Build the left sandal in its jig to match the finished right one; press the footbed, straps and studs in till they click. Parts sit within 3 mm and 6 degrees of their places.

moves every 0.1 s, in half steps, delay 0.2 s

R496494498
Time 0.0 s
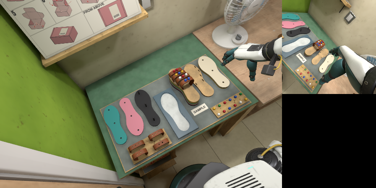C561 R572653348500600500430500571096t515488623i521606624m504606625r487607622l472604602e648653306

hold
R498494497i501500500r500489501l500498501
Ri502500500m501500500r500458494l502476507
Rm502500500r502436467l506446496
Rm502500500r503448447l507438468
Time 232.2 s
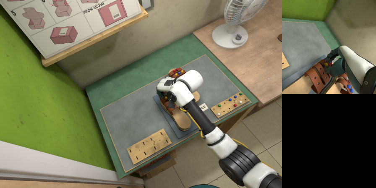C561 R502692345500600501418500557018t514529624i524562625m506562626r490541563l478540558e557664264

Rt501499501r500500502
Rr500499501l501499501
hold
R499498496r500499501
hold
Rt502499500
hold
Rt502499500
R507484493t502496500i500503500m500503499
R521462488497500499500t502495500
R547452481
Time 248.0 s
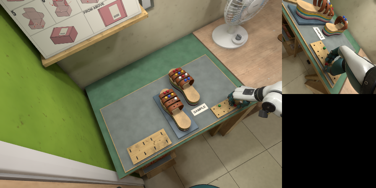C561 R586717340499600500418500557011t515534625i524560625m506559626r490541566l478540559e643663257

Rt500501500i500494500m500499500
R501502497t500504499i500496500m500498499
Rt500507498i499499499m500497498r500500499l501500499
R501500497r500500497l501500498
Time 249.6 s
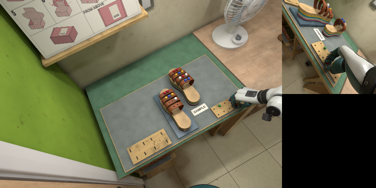C561 R587716338495600503418494556005t515536625i524555625m506556626r490540562l479540556e648659255

hold
R499506498
hold
R499506498
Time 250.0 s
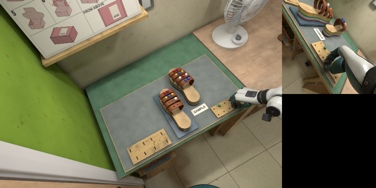C561 R587717338495600504418494556005t515536625i524555625m506556625r490540562l479540556e648659255

hold
hold
R496478498t501508497i499498499r500501499l500501499
R491450497i499497499m500496499r500501498l500501498
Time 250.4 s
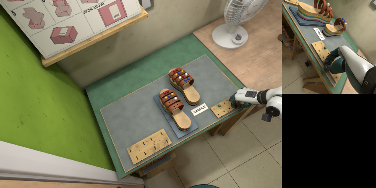C561 R587717338495600504418494556005t515536625i524555625m506556625r490540562l479540556e648659255

R472420494
R452408489r500501498
R426412489l500500499
R408430492t500506498i499497499m500497498
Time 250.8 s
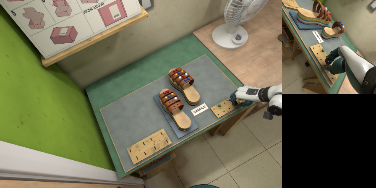C561 R584707338495600503418494556005t516536624i524555625m506556626r490541560l478541555e651652258

R393448494
R388460498r500499501l501500501
R384464498
R385466497
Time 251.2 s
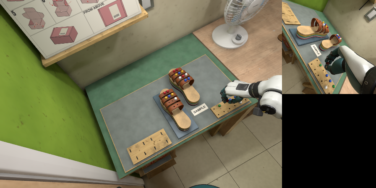C561 R566694336495600503418494557005t515536624i524555625m506556625r490542559l478541554e631669261

R386466494
R387468496
R385474500
R385482504
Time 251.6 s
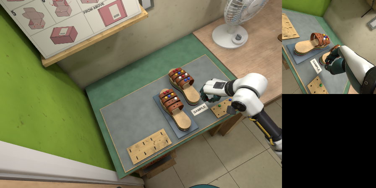C561 R542688336495600503418494557005t515536624i524555625m506556625r490541560l479541555e597678262

R384492510
R390500511t500507499m500496499
R413516510
R442528507t500508498i499496499r499501499l500500499
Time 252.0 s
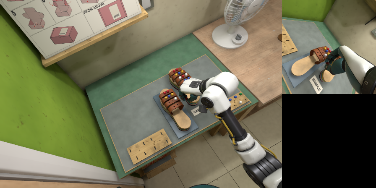C561 R519685338495600502418495556005t515536624i524555625m506556625r490541560l479541555e570674261

R476524504
R493508500
hold
Rt500506499i499497499
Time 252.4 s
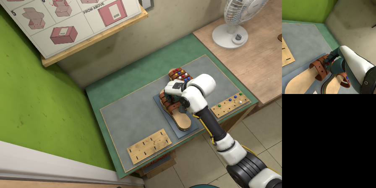C561 R509690340495600503418494556005t515536625i524555626m506557626r490542560l479541554e564672260

hold
Rt500506498
R501496497r500499501l500500501
hold
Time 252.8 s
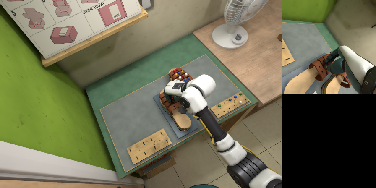C561 R509690340495600503418494557005t515536625i524555626m506556626r490542560l479541554e564672260

hold
hold
hold
R501496497
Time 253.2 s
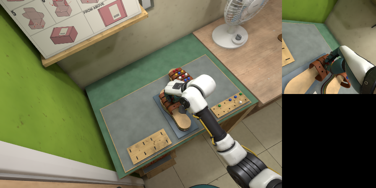C561 R509690340495600503418494557005t515536625i524555626m506556626r490541561l478541555e564672260

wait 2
R501500494t500507498
R501502494
R501504494r500501499
R499502496l501500499
R501500497
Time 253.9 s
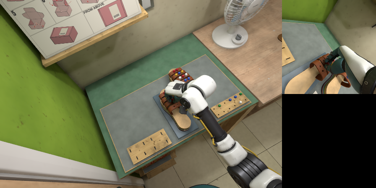C561 R509691340495600503418494557005t515536625i524555626m506556626r490541560l478541555e565672260

R502498499
R500498500
R497498499
R495496496
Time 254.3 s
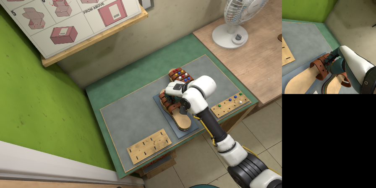C561 R510691340495600503418494557005t515536625i524555626m506556626r490542560l479541554e565673260

R496496493
R497496492
R503498493
R504498495
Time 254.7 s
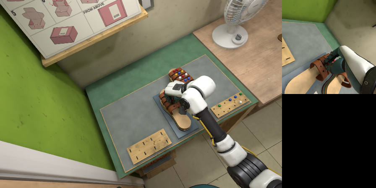C561 R509691339495600503418494557005t515536625i524555626m506556626r490542560l479541554e565673259

R505498497
R502498499t500507498
R500498500t500508498i499496498
Rm500495498r500500499l500500499
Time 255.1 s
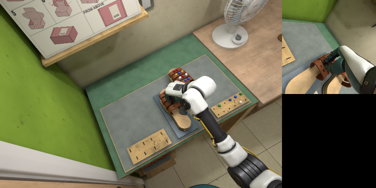C561 R509691339495600503418494557005t515536625i524555626m506556626r490542560l479541554e565673259

R499498498t500507498i500497499m500496498
Rt500502499i500499500m500499499
R498496497t500499500i500501501m500501500r500500501l500500501
Rt500497500i500503500m500503500r500500501
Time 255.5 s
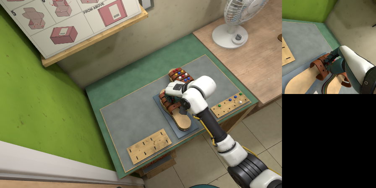C561 R509692340495600503418494557005t515536625i524555625m506557626r490542559l478541553e565673259

R498494497t500495500i500505500m500505500
R498486497497500495500t500494499i500507499m500506499r500500502l501499502
R498478497493500490500t500494500i500505500r500498503l501498503
R498480497t500494500i500502500m500501500r500498503l501499504
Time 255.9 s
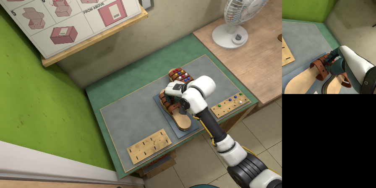C561 R509691340496600502418496557013t515533624i524560626m506561626r490542560l478540555e564672260

R499490496499500496500t500498500r500499503
Rl500500502
Rt500501501r500500502
Rr500500502l500500501
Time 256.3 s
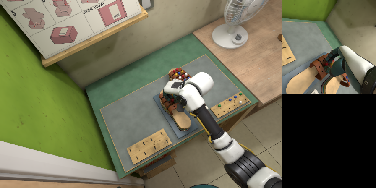C561 R509689339500600500418500557018t515530624i524562626m506563626r490540564l479539559e562670261

hold
Rt500501500
R510488493t500498500i500502500m500502500
R534474490498500501500
R565470486
R591478485
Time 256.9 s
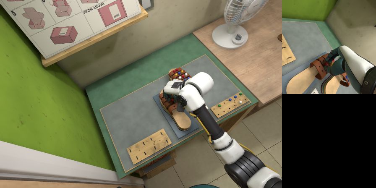C561 R510688339500600500418500557018t515530625i524563625m506563626r490540566l479539560e564671261

R607494484
R613504490
R610512496
R609518502
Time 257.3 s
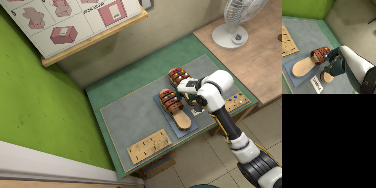C561 R526685337499600500418500557021t515529625i524564626m506564626r490540566l479539560e577675262

R607522506
R609526509
R609526509
R608524507
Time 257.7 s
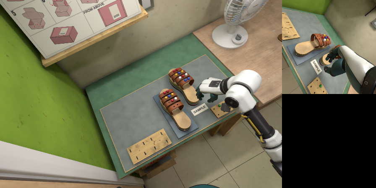C561 R551690338500600500418500557021t515529625i524564626m506564626r490540566l479539560e613674264

R605526507t500501500
R605532510
R599544511
R590556512
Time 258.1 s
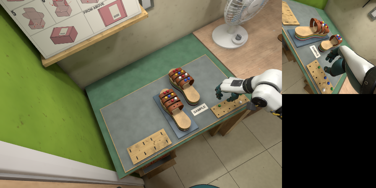C561 R573696340500600500417500557020t515529625i524564626m506564626r490540566l479539560e641660262

R573560512
R554556510
R531538506
R513518501
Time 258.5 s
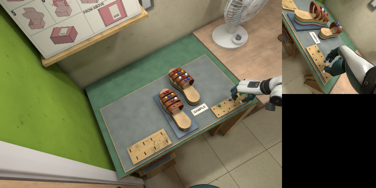C561 R590707342499600499418500557020t515530625i524564626m506564626r490540566l479539560e650652260

hold
hold
hold
hold
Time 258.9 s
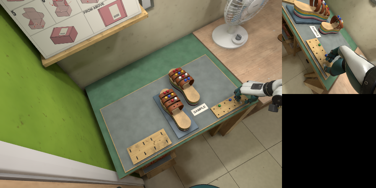C561 R593711343500600500418500557020t515530625i524564626m506564626r490540566l479539560e650653260

hold
hold
R497498499
R496498501
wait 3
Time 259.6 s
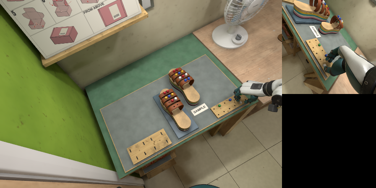C561 R593711343499600500418500557020t515530625i524564626m506564626r490540566l479539560e649654260

R501518497501500497500
R502538499t500506500i500494500m500494500
R499536498
R498518501t500506500i500494500m500494500
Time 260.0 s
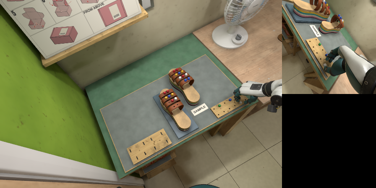C561 R593714343500600500418501557020t515530625i524564626m506564626r490540566l479539560e648655259

Rt500506500i500494500m500494500
Rt500501500i500494500m500499500
R501502497t500501499i500494499
R501502497500500500500t500506498i499498499m500497499
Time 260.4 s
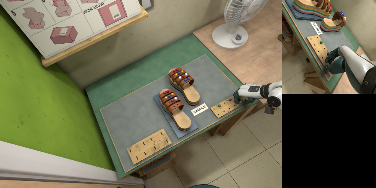C561 R593717343501600500417500556007t515535626i524555626m506558626r490540566l479539560e645659259

Rt500508498m500496499r500501498l500500498
hold
R499494498r500500497l501500497
R499488498r500500498l501501498
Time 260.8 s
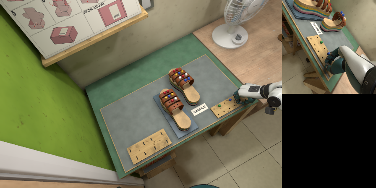C561 R593717343500600500417500556006t515536625i524554625m507558626r490540565l478539559e646659258

R499484498
R499486496
R502492492503500505500
R504498488507500510500
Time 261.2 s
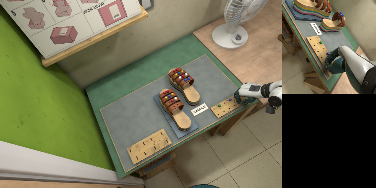C561 R593716343500600500417500556005t515536625i524555625m507558626r490541563l479540556e646658259

R505504489506500508500
R500508493
R498508497501500502500
R499508498
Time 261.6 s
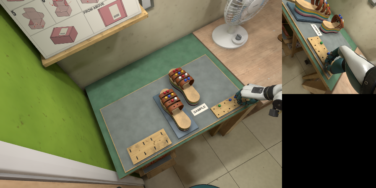C561 R594716342496600503418494556005t515537625i524555625m507558626r490541563l479540556e651654257

hold
hold
R499504498
hold
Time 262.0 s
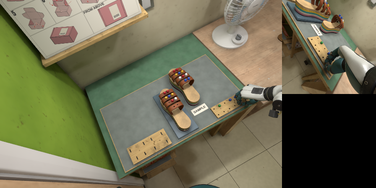C561 R594717342495600504417494556005t515537625i524555625m507558626r490541563l479540556e651654257

hold
R499506498
hold
R499506498
R499506498t499505499m500496498r500500499
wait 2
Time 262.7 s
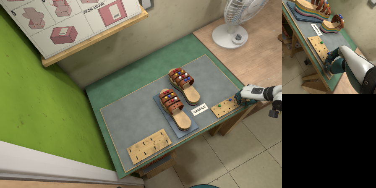C561 R594717342495600504417494556005t515537625i524555625m507558626r490541563l479540556e650655257

hold
R497480495t500508497m499496498r500501499l500500499
R491452494i500498499r500501498
R470422491l500500498
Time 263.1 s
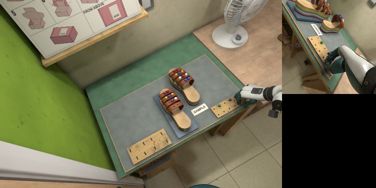C561 R594717342495600504418494556005t515536625i524555625m506557625r490541562l479540556e651654257

R448410487m500495498
R424416483r499500499
R408430484t499507498
R395450486
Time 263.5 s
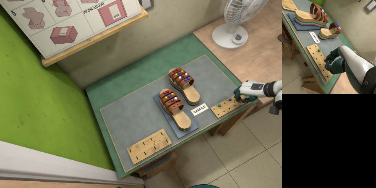C561 R585701340496600504417494556005t515536625i524555625m506557625r490541560l479540554e653647260

R390464489
R385470490
R385470490
R384470488
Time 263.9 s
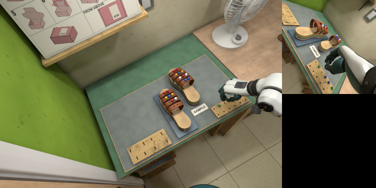C561 R564693338495600503418494556005t515536625i524555625m506557625r490541560l479540554e631668261

R386472487
R387472489
R388474490
R386482494
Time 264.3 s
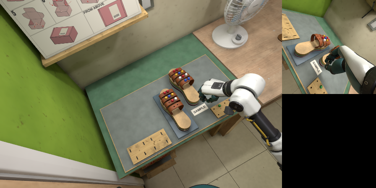C561 R541688336495600503418494556005t515536625i524555625m506557625r490541560l479540554e599678261

R386488499
R387496503
R391504505
R414520504
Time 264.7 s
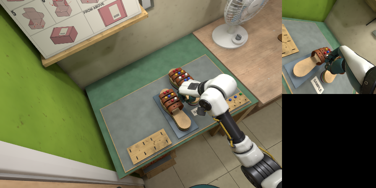C561 R518686336495600503418495556005t515536625i524555625m506557625r490541560l479540554e571675259

R446528505
R477522501
R493508500
hold
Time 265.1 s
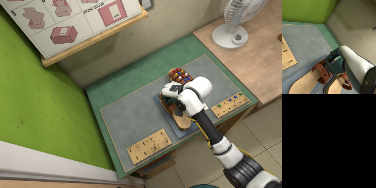C561 R505690337496600503417495556005t515536625i524555625m506557625r490541560l479540554e561672258

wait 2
Rt500508498r500501499l500501499
R501498497t500509497i499497499
R501500497r500501498
R501500497m500494498
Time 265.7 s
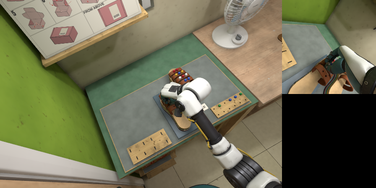C561 R505691337495600503418494556005t515536625i524555625m506557625r490542559l478541554e561672258

R502500499t500509498l501500499
hold
hold
R496498498
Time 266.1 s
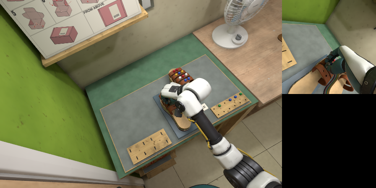C561 R505692338495600504418494556004t515537625i524555625m506557626r490542558l478541553e562672258

R495498496
R496498493
R500500493
hold
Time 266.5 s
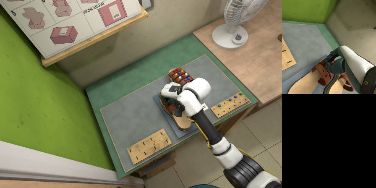C561 R505691338495600504418494556005t515536625i524555625m506557626r490542558l479541552e561672258

R504500495
R505500497
R504500499
R500500500
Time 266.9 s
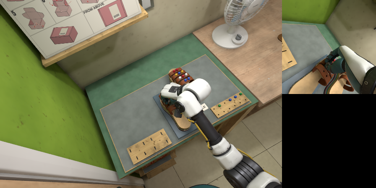C561 R505692337495600504418494556004t515537625i524555625m506557626r490542558l479541552e562672257

hold
Rt499506498i499498500m500496498
R499500498t500502499i500499500m500499499
Rt500499500i500501500m500501500
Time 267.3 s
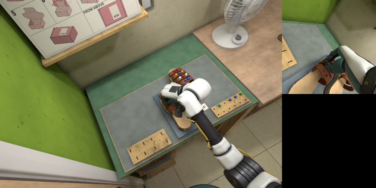C561 R505692337495600503418494556004t516537625i524555625m506557626r490542558l479541552e561672258

R499498498t500497500i500503499m500503500
Rt500495500i500505500m500505500
R498488497497500495500t500493500i500507500m500506500r500498503l500498502
R498480497493500490500t499493499i500505500m500504499r500498504l501497503
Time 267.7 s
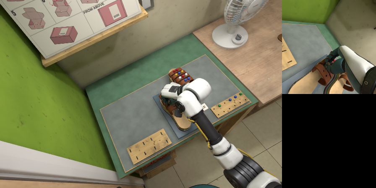C561 R505692337495600503418494556007t516536625i524556625m506559626r490542558l479541552e561672258

R498478497i500502500m500500499r500497504l500499505
R499488496498500497500m500498500r500500505l500500504
Rt500501500
Rr500501503
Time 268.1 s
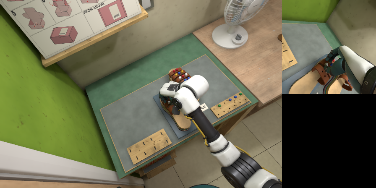C561 R505689337500600500417500556019t515529624i524562625m507564625r490539562l479539556e559669259

Rt500502501r500500502l501500502
hold
hold
R524480493t500497500i500503500m500503500
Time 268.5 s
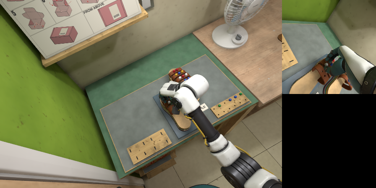C561 R505689337500600500417500556016t515531624i524562625m507562626r490540566l479539559e559669259

R555468490
R589472489
R609486490
R620500497
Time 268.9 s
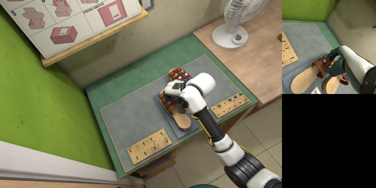C561 R514685336500600500417500557022t515528625i524565625m507565626r490540566l479539560e566672260

R618510503
R615520515
R611524520
R612528524
